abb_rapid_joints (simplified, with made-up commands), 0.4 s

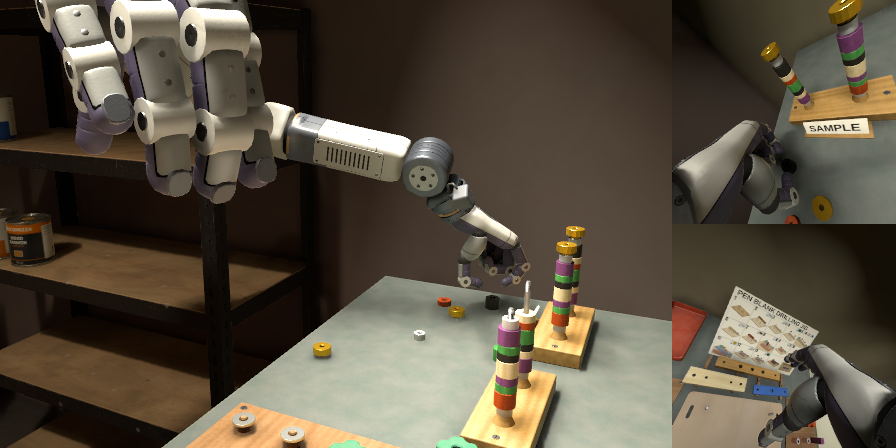R joints 79 6 -67 80 -140 94 -118, 633 53 356, 0 0 -100, 100 0 0, 96, tips 15 -12 123, 21 106 124, 4 106 125, -13 107 122, -28 104 102. L joints -16 52 23 68 36 -46 33, 359 751 35, 0 -1 -100, -56 -83 0, 17, tips 17 -24 107, 17 -70 108, 7 -44 74, -10 -40 66, -21 -39 59. Torso joints 855. Camera 870 -72 387, -70 67 -25, 69 72 0
T_ROB_R: MoveAbsJ [79.0,5.6,-66.6,80.2,-139.9,94.0,-117.7], v10, fine, tool0;
T_ROB_R: g_MoveTo 96.0;
T_ROB_R: Set_thumb [15.0,-12.0,123.1];
T_ROB_R: Set_index [21.1,105.6,124.2];
T_ROB_R: Set_middle [4.0,106.3,125.3];
T_ROB_R: Set_ring [-12.5,106.7,121.6];
T_ROB_R: Set_little [-28.1,104.4,102.2];
T_ROB_L: MoveAbsJ [-16.0,51.6,22.5,67.8,35.5,-46.0,33.4], v10, fine, tool0;
T_ROB_L: g_MoveTo 17.3;
T_ROB_L: Set_thumb [17.0,-24.5,106.7];
T_ROB_L: Set_index [16.8,-69.8,108.0];
T_ROB_L: Set_middle [6.5,-43.7,73.9];
T_ROB_L: Set_ring [-10.0,-39.9,66.0];
T_ROB_L: Set_little [-21.2,-39.3,59.2];
Set_torso [855.2];

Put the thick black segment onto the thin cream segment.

T_ROB_L: MoveAbsJ [-14.3,51.9,21.5,63.8,36.9,-43.6,31.0], v40, fine, tool0;
T_ROB_L: g_MoveTo 17.4;
T_ROB_L: Set_thumb [16.9,-24.4,106.7];
T_ROB_L: Set_index [16.6,-70.5,107.5];
T_ROB_L: Set_middle [6.5,-43.7,74.0];
T_ROB_L: Set_ring [-10.0,-39.9,65.7];
T_ROB_L: Set_little [-21.0,-39.2,59.2];
